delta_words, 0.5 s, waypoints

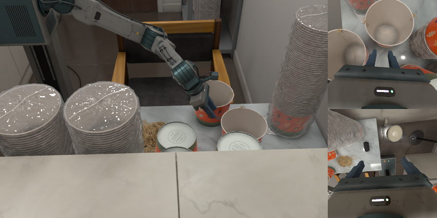R -607 506 654, 0 100 0, -100 0 -1, 110. L 164 864 870, 54 84 -8, -18 2 -98, 33. Camera 1028, -2 70 72, 100 2 0

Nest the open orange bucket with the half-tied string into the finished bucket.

R up 1 away 1 L right 6 up 18 away 54 tipaway 5 cw 3 tipleft 13
